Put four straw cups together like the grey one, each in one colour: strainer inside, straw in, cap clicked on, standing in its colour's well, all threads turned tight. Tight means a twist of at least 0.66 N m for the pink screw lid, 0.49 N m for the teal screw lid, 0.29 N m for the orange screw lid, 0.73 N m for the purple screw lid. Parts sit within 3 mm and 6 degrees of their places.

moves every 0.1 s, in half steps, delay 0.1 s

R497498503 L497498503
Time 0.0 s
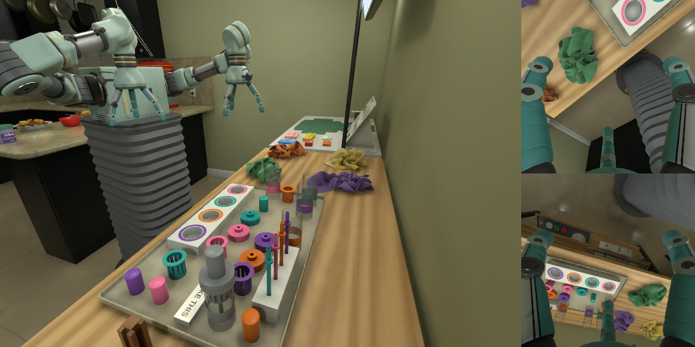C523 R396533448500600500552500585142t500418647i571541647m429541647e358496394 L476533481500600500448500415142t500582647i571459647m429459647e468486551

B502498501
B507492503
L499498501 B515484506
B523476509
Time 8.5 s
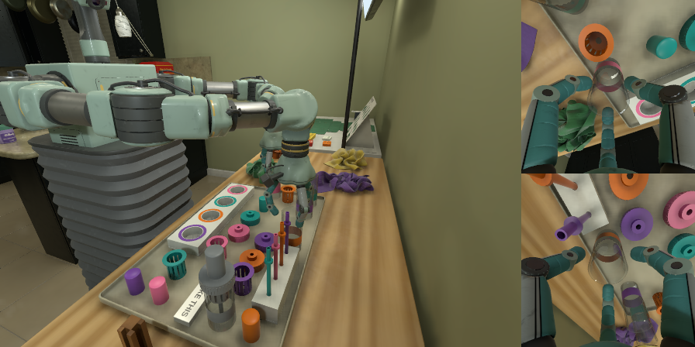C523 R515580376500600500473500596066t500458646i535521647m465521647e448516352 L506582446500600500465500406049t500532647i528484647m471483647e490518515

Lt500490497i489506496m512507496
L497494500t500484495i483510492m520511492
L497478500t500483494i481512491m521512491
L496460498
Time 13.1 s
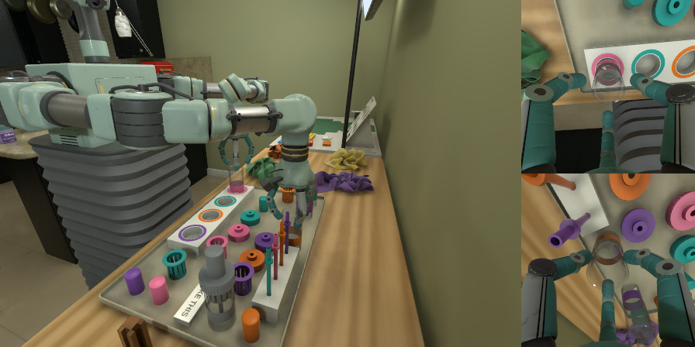C523 R515582376500600500473500596047t500468646i527515647m473515647e448517352 L476571446500600499508499400065t500541647i535480647m465480647e491518514

R497456500500498500500t500515495 L614488475500486500500
R493432501500494500500i481489492 L622498472500486500500
R484422504500488500500 L622500472501486499500
R463426516500478500500 L624504471500486497500
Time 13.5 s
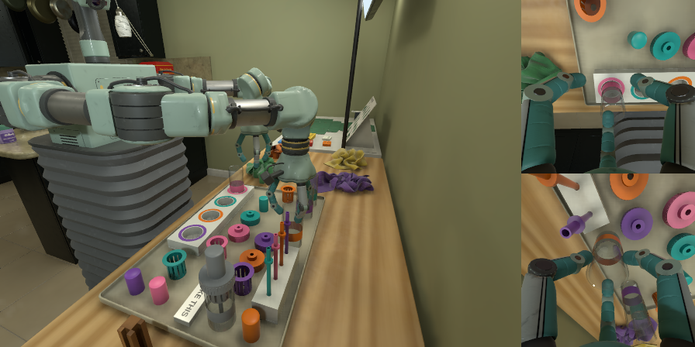C523 R515577376500600500472500596045t500469646i526515646m474515646e448514352 L493569442499600500515500401066t500541647i536480647m465480647e491515512

R440438527500470500500 L624504471500486497500
R411460540500462500500e472482447 L624504471500486497500
R393476549500456500500e468494443 L622504472500486497500
R380494553501454501500e470506448 L615504473500488497500
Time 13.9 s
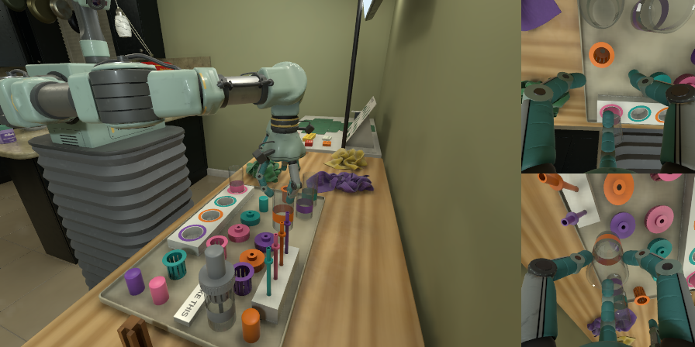C523 R506566381500600500456501590045t500469646i526515646m474515646e444507343 L517570436499600500524500403066t500541647i536480647m465480647e493513502

R377504556501452501500e474514455 L604502476499488499500
R378510558501452501500e481512468 L581502481499492499500
R380512559501452501500e486514477 L557498487499494499500
R378518560500452500500 L530500494500496497500
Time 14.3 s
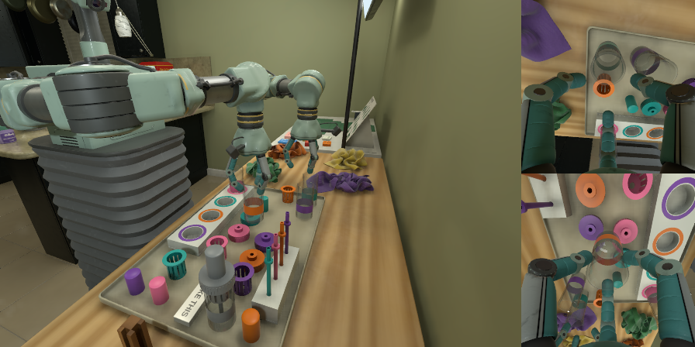C523 R489566389500600500436500577045t500469646i526515646m474515646e440508337 L532570433499600500530500404066t500541647i536480647m465480647e494512493

R378518558501452501500 L511500497
R387514555500454500500
R397514548501458501500
R418510539500468503500
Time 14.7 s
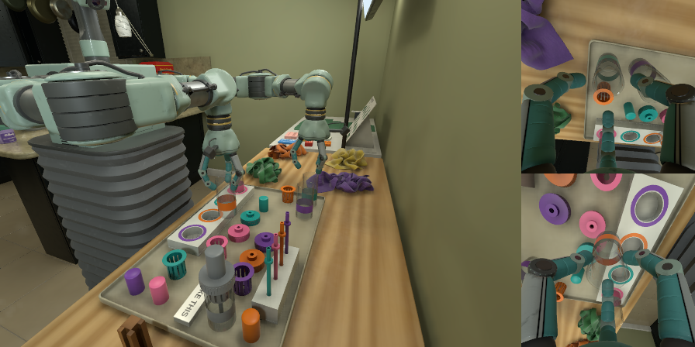C523 R469569398501600500418501557045t500469646i526515646m474515646e439510335 L536571432500600500531500405066t500541647i536480647m465480647e494512490

R440508527500476503500
R466502516
hold
hold
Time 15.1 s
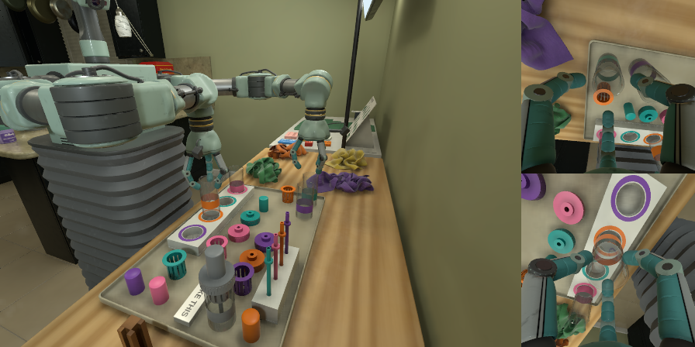C523 R458571404500600500409500543045t500469646i526515646m474515646e440512337 L536571432500600500531500405066t500541647i536480647m465480647e494512489

hold
Ri482488492m520491492
hold
hold
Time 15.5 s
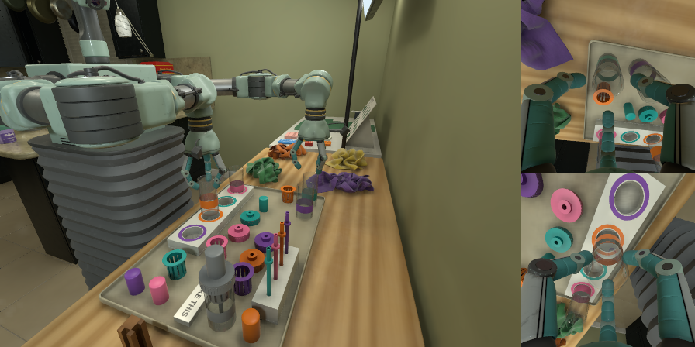C523 R458571404500600500409500542045t500469646i526515646m474515646e440512337 L536571432500600500531500405066t500541647i536480647m465480647e494512490

hold
R499498501
L497496503
hold
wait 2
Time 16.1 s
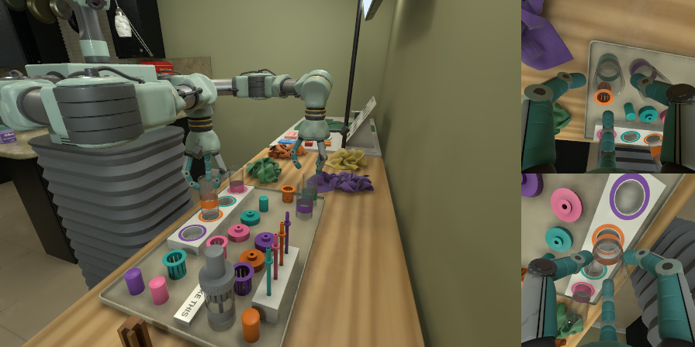C523 R458571404500600500409500542045t500469646i527515646m474515646e440512337 L536571432500600500531500405066t500541647i536480647m465480647e494512490

hold
R497504500 L496510498
R496510501501498499500 L496522498
R496516501500488500500 L496540498
R497516500500476500500i481490492m519489492 L496548498
R497516500500464500500 L497546500
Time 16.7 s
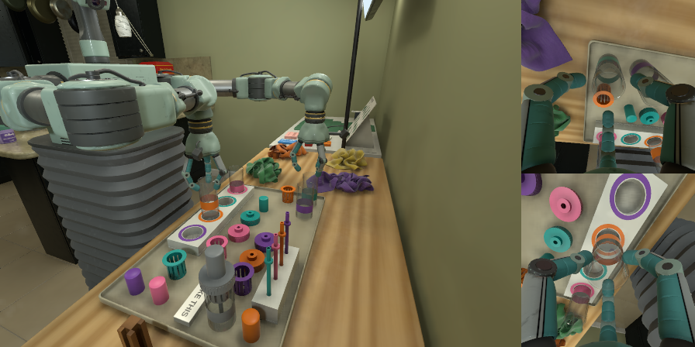C523 R458573405500600500409500541045t500469646i527515646m474515646e440513337 L536574432500600500531500405066t500541647i536480647m465480647e494514490

R497514500501456499500 L497536500
R497514500501452499500 L497520500500500500500
R497514500500452500500
R497516500500462500500
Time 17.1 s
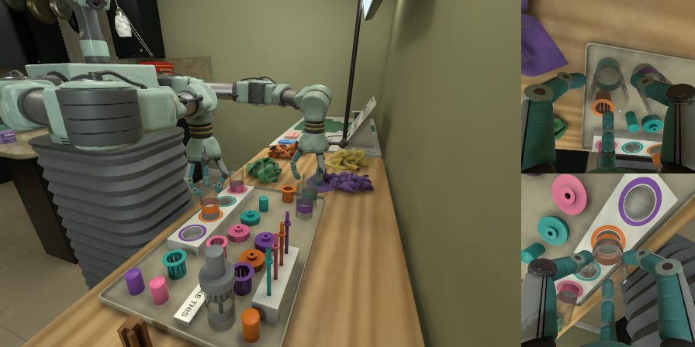C523 R458576405500600500401500516045t500469646i526515646m474515646e440513337 L536581432500600500531500405066t500541647i536480647m465480647e494519489

R497520500500476500500
R497520500500488500500
R497518500
hold
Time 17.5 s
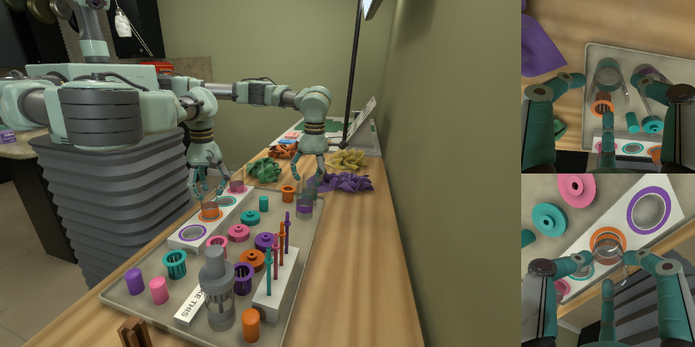C523 R458579405500600500400500502045t500469646i526515646m474515646e440513337 L536581432500600500531500405066t500541647i536480647m465480647e494519489

hold
hold
Rt500507498i491494497m510495497 Lt500495500i495502500m504503500
R499498499t500501500i499500500m501500500 L497500500
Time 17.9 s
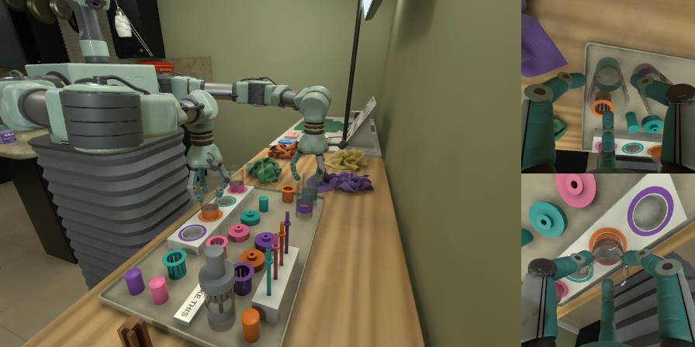C523 R458580405500600500400500501045t500469646i526515646m474515646e440514337 L536581432500600500531500405064t500540647i535480647m465480647e494519489

Rt500498500i501501500m499501500 Lt500495500i495503500m504502500
R499494499t500497500i502501500m498501500 Lt500495500i495503500m505502500
R497478500t500496500i503501500m497501500 Lt500495500i495503500m505502500
R496456498t500492500i508504500m492504500 Lt500495500i495503500m504503500
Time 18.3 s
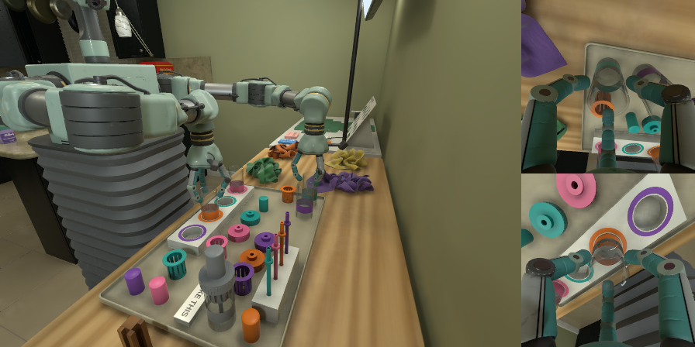C523 R458580404500600500400500502050t500466646i528517647m471516647e440514337 L536582432500600500531500405052t500534647i529483647m470483647e494519489

R494436494499502499500t500494500i507504500m493504500 Lt500495500i495503500m504503500
R495430486499504499500 Lt500497499i496502499m504502499
R491444464500508500500 Lt500491497i489506496m511506496
R486468439500510500500 L496494501t500486495i482511492m518510492
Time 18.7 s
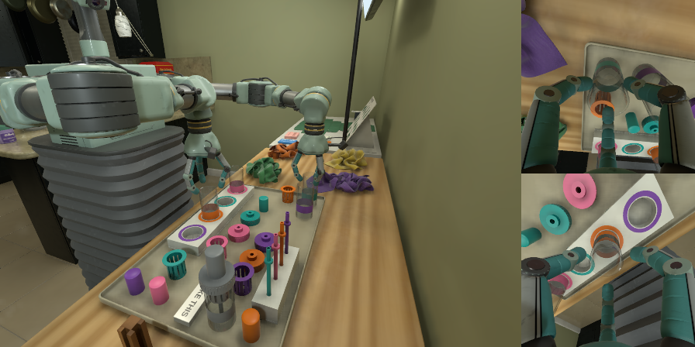C523 R457571403500600499400500503065t500460646i535520647m464520647e440508337 L536582432500600500531500405047t500531647i527484647m472484647e494519489

R478500410500514500500 L497476500t500484494i480512491m520512491
R476524390500516500500 L496452498m519511492
R472544380500518500500 L496426498i481511491
R471554379500518500500 L493412498e500458494
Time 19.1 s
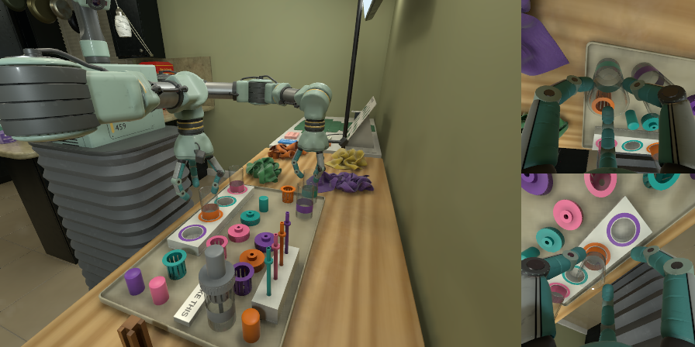C523 R454572386500600500401500512066t500460646i536521647m464520647e427508322 L536576432500600500531500405045t500530646i526485647m473484646e494516490

R472560380500518500500 L480416499500502500500
R473560385500516500500 L459432497
R476558390500516500500 L425456497501506501500
R477552403500514500500 L396472492500506500500
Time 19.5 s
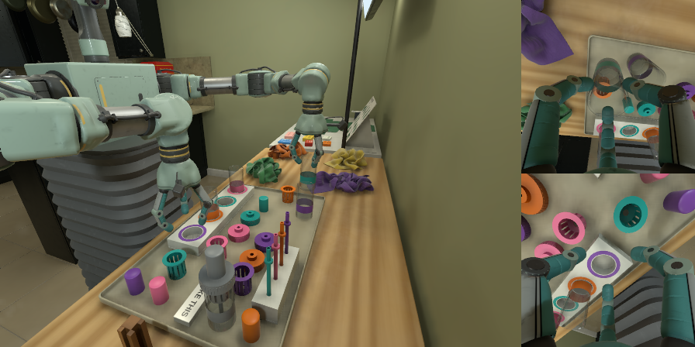C523 R450582367500600500402500522066t500460646i536521647m464520647e411514309 L531565431500600500530500405045t500530646i526485646m473484646e494510492

R482540423499512499500 L374486490500508500500
R486530444499510499500 L363494489500508500500
R492516469 L360500489501508501500
L360502489500508503500
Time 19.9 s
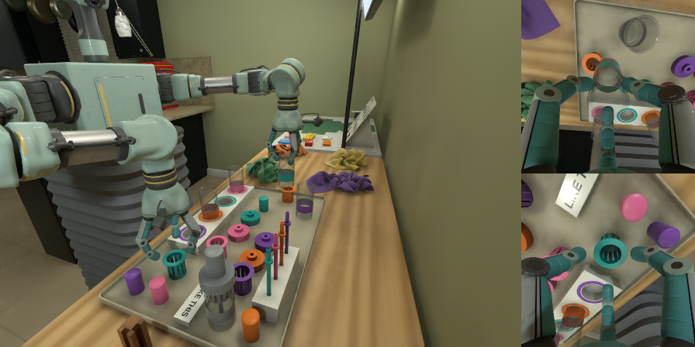C523 R448588356500600500404500528066t500460646i536521647m464520647e401517304 L510563429501600500525500403045t500530646i526485646m473484646e494510498

L362502488500508503500
L363504489499508501500
L362504488500508500500e502526473
L363508489500508500500
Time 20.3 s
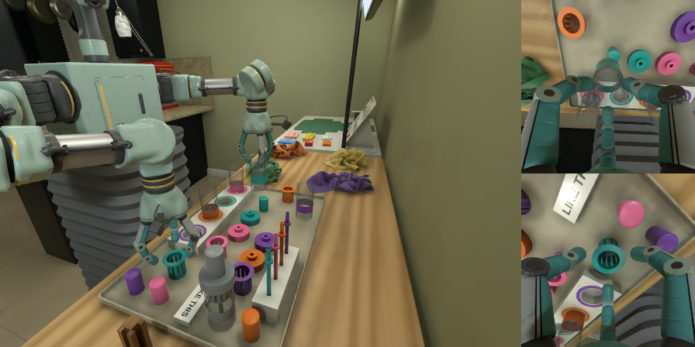C523 R448589355500600500404500528066t500460646i536521647m464520647e401517304 L488564427501600500521500402045t500530646i526485646m473484646e494513497

L372514489501508501500
L387522491500508503500
L417530494i480510491
R499498501 L448534497
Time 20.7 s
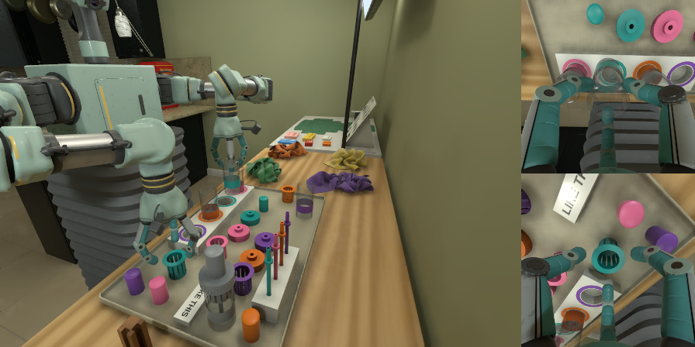C523 R448589355500600500404500528066t500460646i536521647m464520647e401517304 L470567425500600500517500402045t500530646i526485646m473484646e494517491

L475524499500502500500
hold
L497502503
hold
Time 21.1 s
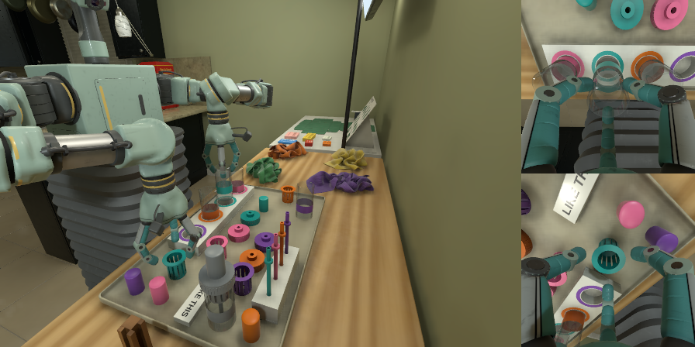C523 R448589355500600500404500528066t500460646i536521647m464520647e401517304 L466571425500600500516500401045t500530646i526485646m473484646e494521488

hold
hold
hold
R498496504 L500498503
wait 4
R499508501i499500500m501500500 L497504503
R499518501 L496510504500498500500
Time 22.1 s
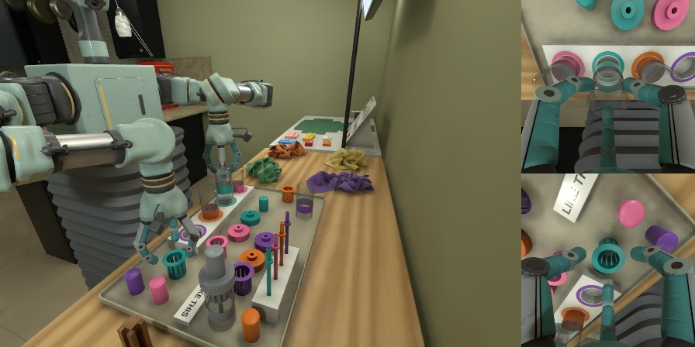C523 R448589355500600500404500528066t500460646i536521647m464520647e401517304 L466571425500600500516500401045t500530646i526485646m473484646e494521489

R499532501 L496516504500488500500
R499536501 L497516503500476500500
R499534501 L500516503500464500500
R499528501 L499514501500458500500
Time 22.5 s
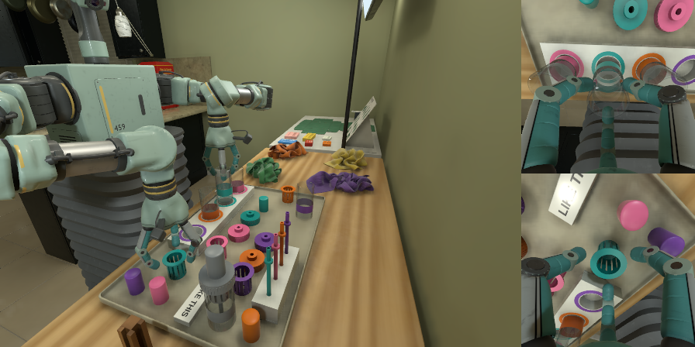C523 R448593355500600500404500528065t500460646i535521647m465520647e401520304 L466574425500600500521500402045t500530646i526485646m473484646e494523489

L499514501500454500500
L497514503500454500500
L497518503500462500500
L497520503500474500500e494532503
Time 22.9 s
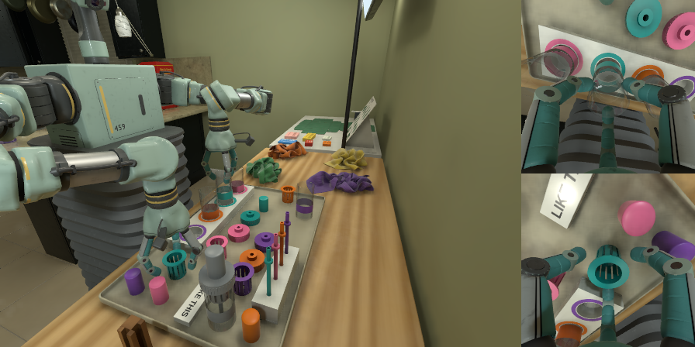C523 R448597355500600500404500528065t500460646i535521647m465520647e401522305 L466576425500600500545500410045t500530646i526485646m473484646e493527489

L499520501
L499516501
L500510503
hold
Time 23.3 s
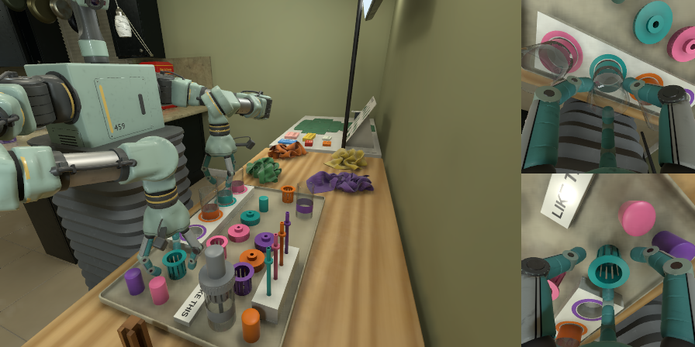C523 R448597355500600500404500528065t500460646i535521647m465520647e401522305 L466580425500600500555500416045t500530646i526485646m473484646e493531489

hold
hold
R500500503t500504501i496497500m504498500 L499498501t500489496i485508494m514508495
Rm505497500 Lt500496499i495503499m505503499
Rt500505500i496497500m505497500 L499496501t500501500i501500500m499500500
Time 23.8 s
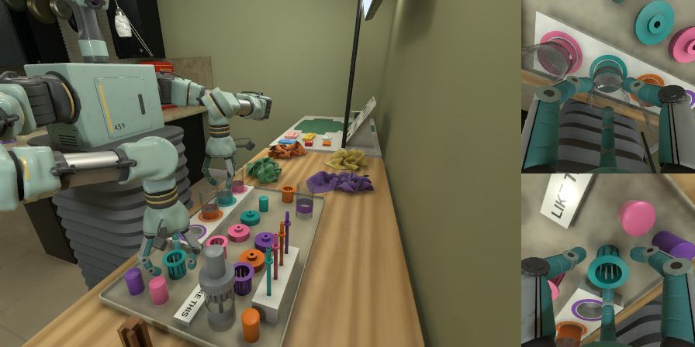C523 R448597355500600500404500528064t500460646i534520647m465520647e402522305 L466581425500600500554500416045t500530646i526485646m473484646e492532489

Rt500506500i495497500m505497500 L499494501t500502500i502499500m498499500
R497498503t500506500i495497500m505497500 L499478501t500503500i502499500m498499500
Rt500506500i495497500m505497500 L499460501t500504500i503498500m497498500
Rt500506500i495497500m505497500 L504442502t500508500i508496500m494496500
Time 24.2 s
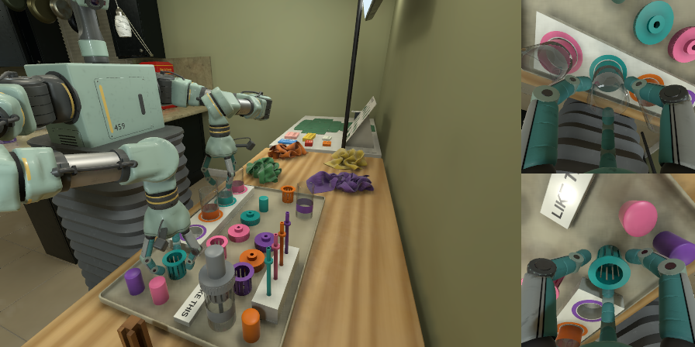C523 R448597355500600500404500528048t500468647i528516647m472516647e402522305 L466579425500600500554500416051t500533646i528483647m470483646e493530489

Rt500506500i495497500m505497500 L513438499m495497500
Rt500506500i495497500m505497500 L540448495500498500500
Rt500506500i495497500m505497500 L570462489t500502500
Rt500503498i496498498m504498498 L598478484
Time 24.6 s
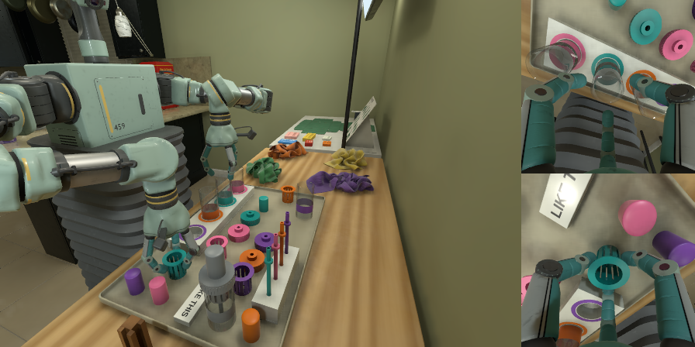C523 R448597355500600500404500528037t500474647i523513647m477513647e402522305 L469570425500600500555500416065t500540646i535480647m465480647e494523489

Rt500507497i491495496m509495496 L617490480499498499500
Rt500511495i486492493m514491493 L624498479
R499494501i486492493m514491493 L626502479499498499500e500490492
R499476501i486492494 L628504478
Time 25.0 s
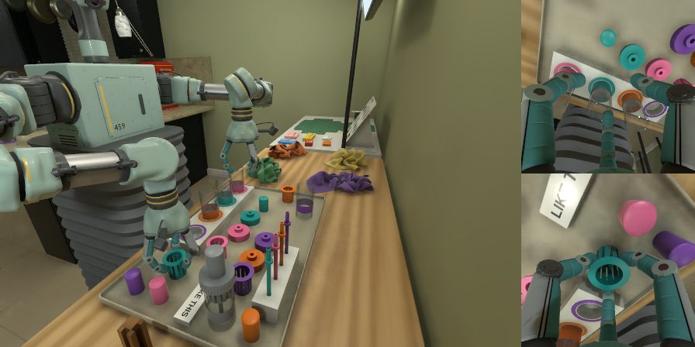C523 R448597355500600500404500528034t500476646i522513646m478513647e402522305 L488569421500600500556500417066t500541646i536479647m465480647e494519490

R497452503 L628504478499498499500
R500420508 L626506479
R502396517 L624504479
R507386537 L617504480500498497500
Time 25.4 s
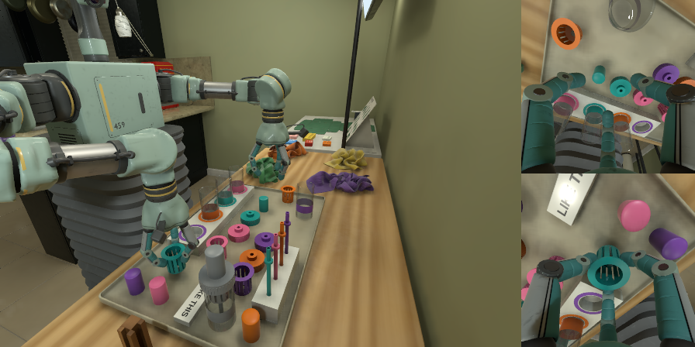C523 R448589356500600500404500528034t500476646i522513646m478513646e402516304 L509570417499600500556500417066t500541646i536479647m465480647e494517485

R514390561 L605502483
R519406587 L582502488
R525422605499498501500 L560500490
R528438620 L533500497
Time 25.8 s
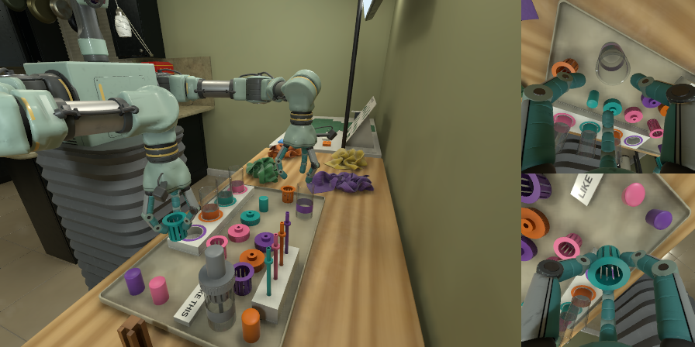C523 R450572365501600500404501528034t500476646i522513646m478513646e412508310 L526571414500600500557501418066t500541646i536479647m465480647e493514476

R529452627
R529464630
R530472631
R530476631
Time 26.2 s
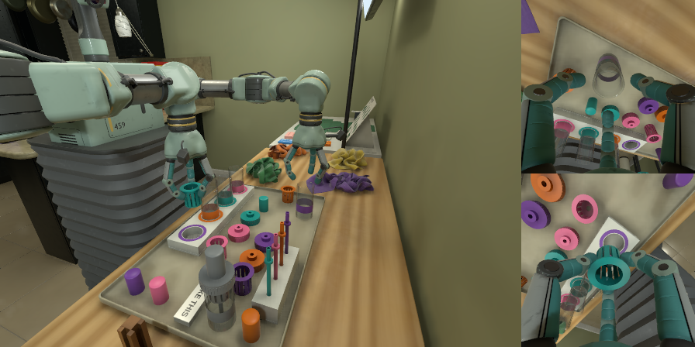C523 R455565383500600499404500527034t500476646i522513646m478513646e425504320 L530571413500600500557500418066t500541646i536479647m465480647e493514475

R532478632
R530482631501498499500
R530486631
R528496620 L497496500
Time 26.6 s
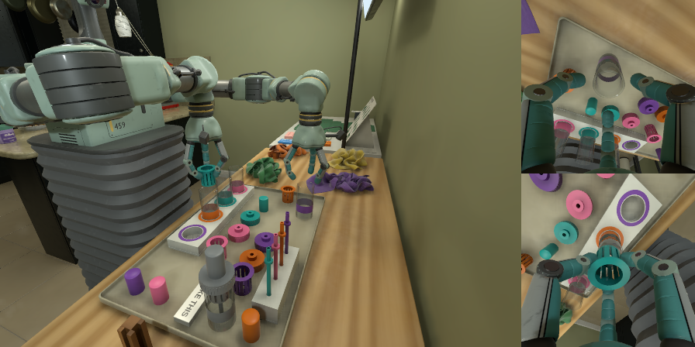C523 R461562407500600499404500527034t500476646i522513646m478513646e443503343 L530571413500600500557500418066t500541646i536479647m465480647e493514475

R524506607
R516518575
R509524547
R504520521
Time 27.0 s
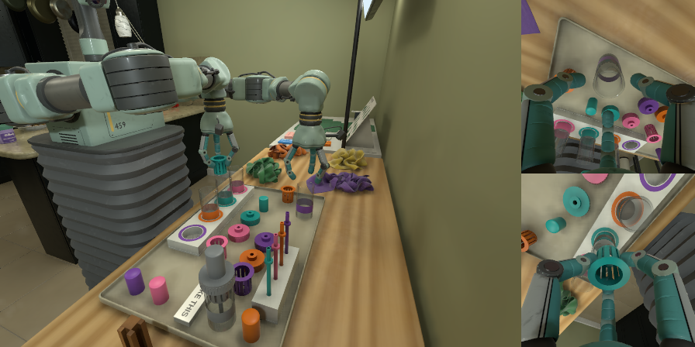C523 R465563424500600499403500526034t500476646i522513646m478513646e450504357 L530571414500600500557500418066t500541646i536479647m465480647e493514475

hold
hold
hold
hold
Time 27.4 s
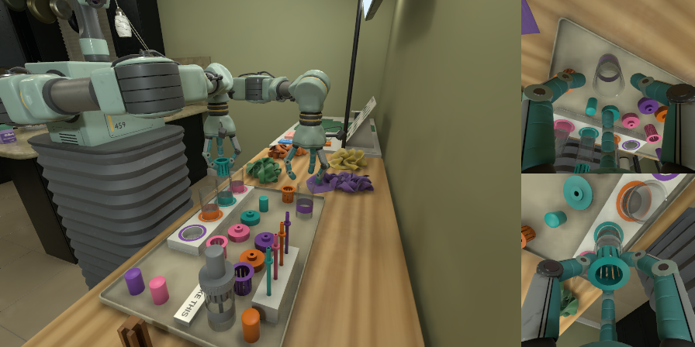C523 R466565426500600500404500526034t500476646i522513646m478513646e450505358 L530571413500600500557500418066t500541646i536479647m465480647e493514475

hold
hold
R496498498 L496498498
R496498496
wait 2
L494496500
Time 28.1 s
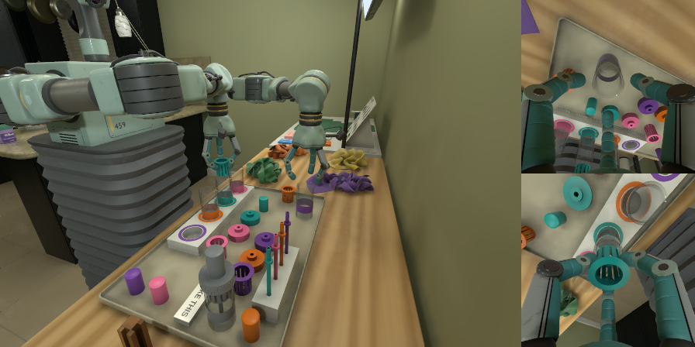C523 R466565425500600500404500526034t500476646i522513646m478513646e450505357 L530571413500600500557500418066t500541646i536479647m465480647e493514474

hold
hold
R499504501 L497510500
R500512500 L497524500
R500520500i486494494m513492494 L496542498
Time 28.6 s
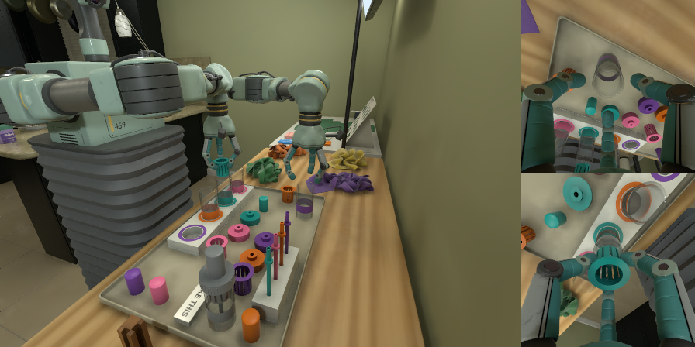C523 R466565425500600500404500526034t500476646i522513646m478513646e450505357 L529571413500600500557500418066t500541646i536479647m465480647e493514475

R499524499 L496548498
R497530500 L496546498
R497532500 L496536501
R497530500 L497520500500500500500
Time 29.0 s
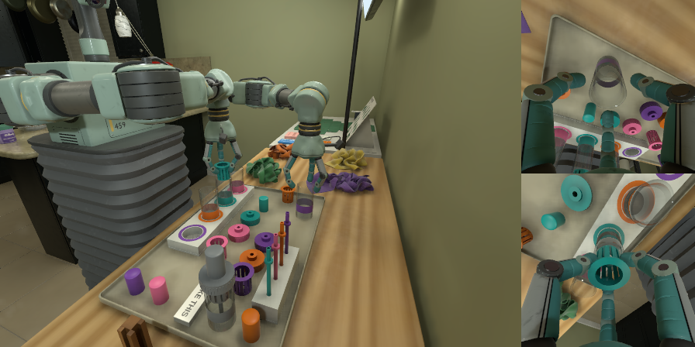C523 R466570425500600500404500526034t500476646i522513646m478513646e450508357 L529579413500600500557500418066t500541646i536479647m465480647e493519474

R497522500
R497512500
hold
R496500498
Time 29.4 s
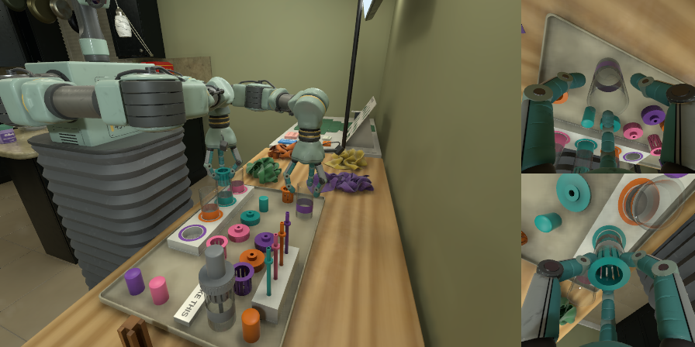C523 R466574425500600500404500526034t500476646i522513646m478513646e450511358 L529582413500600500557500418066t500541646i536479647m465480647e493521474

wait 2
R497502500t500508497i490495496m510494496
Rt500503499i496498499m504498499
R497504500t500499500i501500500m499500500
R496506498t500498500i502501500m498501500
R496510498t500497500i503502500m497502500
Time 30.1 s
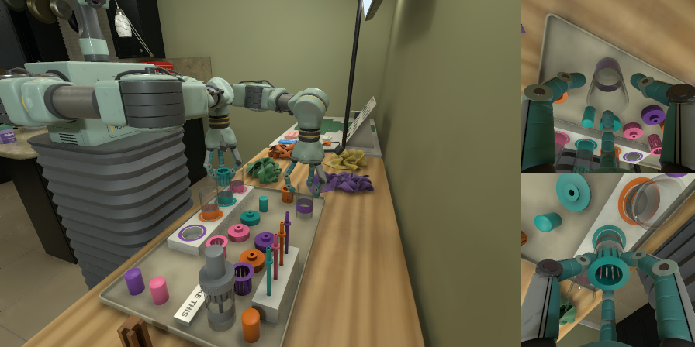C523 R466574425500600500404500526036t500474647i523513646m477513646e450511357 L529581413500600500557500418066t500541646i536479647m465480647e493521474

Rt500496499i504503500m496502500
R497510497t500487500i512508501m488507501
Rt500489500i515509501m485509501
Ri517510502m483509502
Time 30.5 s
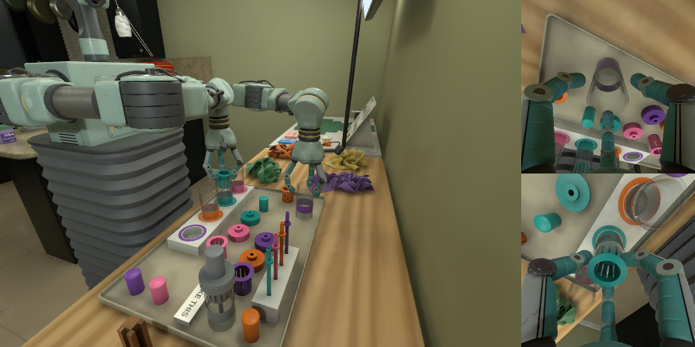C523 R466575425500600500404500526049t500465646i526515644m472516646e450512357 L529581413500600500557500418066t500541646i536479647m465480647e493521474

R497508500i514508502m495503500
Ri510506502m501499500
Ri500500501m504498500
Ri494496500 L496496501
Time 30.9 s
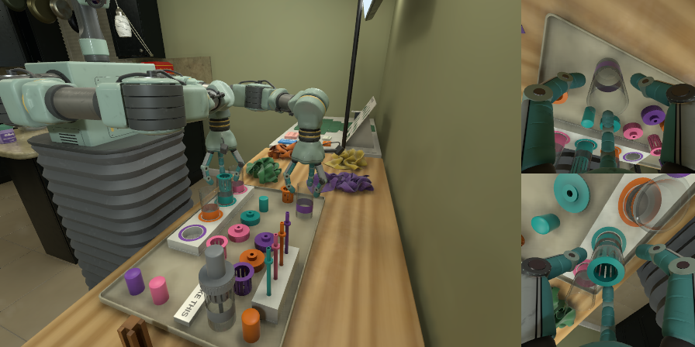C523 R466576425500600500404500526070t500461646i542524646m464521646e450513358 L529582413500600500557500418066t500541646i536479647m465480647e493521474

Ri493496500
Ri495497500
R497484500 Lt500495500i495503500m504503500
R499466499 L497500500
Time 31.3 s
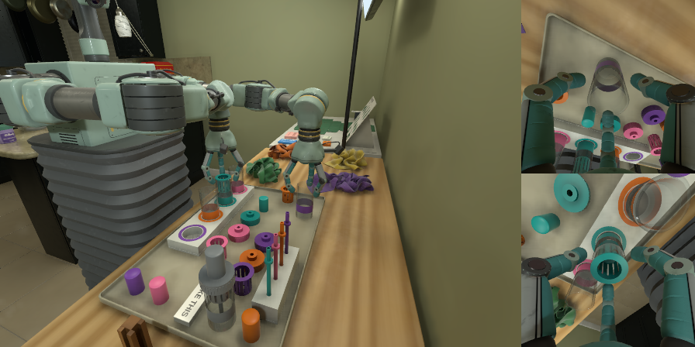C523 R466576425500600500404500526064t500461646i535520647m466520646e450513357 L529581413500600500557500418066t500541646i536479647m465480647e493521474

R500444483 Lt500495500i495503500m504503500
R503432459 Lt500495500i495503500m504502500
R506430425 Lt500495500i495503500m504502500
R511434396 Lt500495500i495503500m504502500
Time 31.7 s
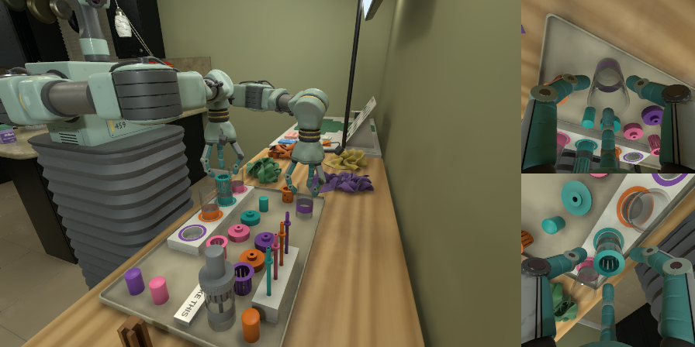C523 R467568422500600500404500526063t500461646i535520647m466520646e449508355 L529582413500600500557500418052t500534646i529483647m470483647e493521474

R513442374 Lt500495500i495503500m504502500
R516448366 Lt500497499i496502498m504502499
R516450363 Lt500492497i489507495m511507496
R516452363 Lt500486495i482511492m518511492
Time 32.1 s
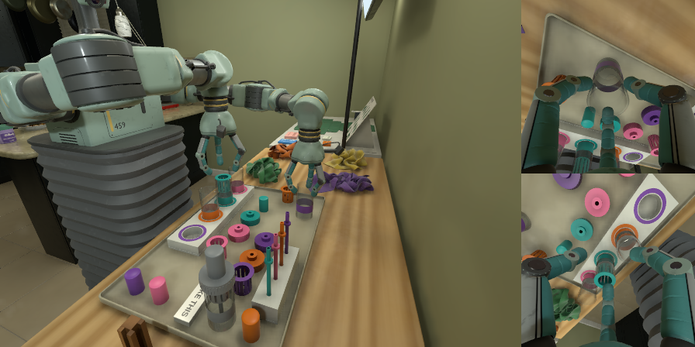C523 R470558399500600500404500526063t500461646i535520647m466520646e438498337 L529582413500600500557500418047t500531646i526485646m472484647e493521474

R516452363 L494490500t500485494i481511491m520512491
R516452366 L487474498500502500500i481511492m520511492e499498496
R516452366 L469460491500506500500e500488500
R516452366 L441454481500510500500i482511492e501486501
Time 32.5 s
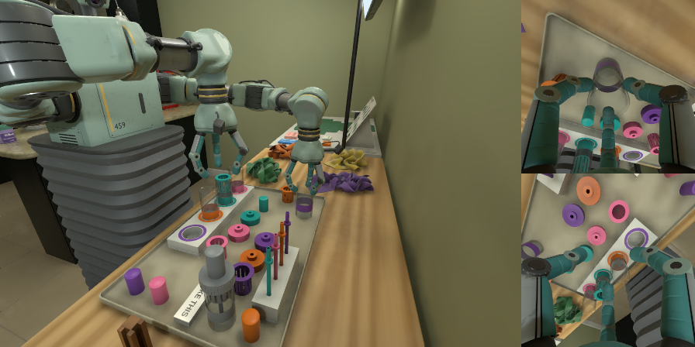C523 R473550377500600500404500526063t500461646i535520647m466520646e426493324 L528579412500600500556500417045t500530646i526485646m472484646e493520475

R516450363 L413456469500512500500
R518450365 L392464462500514500500
R516452369 L381470456500514500500
R515456376 L375478456500516500500
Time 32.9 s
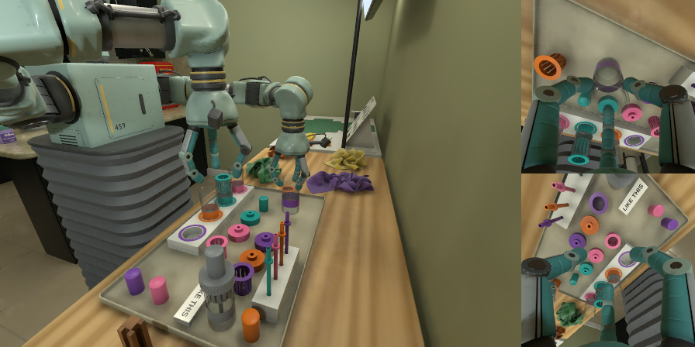C523 R476543357500600500404500526063t500461646i535520647m466520646e418489318 L515574408500600500551500414045t500530646i526485646m472484646e493518475

R513462394 L374480454499516501500
R509470420 L375482456499518501500
R507480449 L375482456500516503500
R504488475 L374482457501516501500
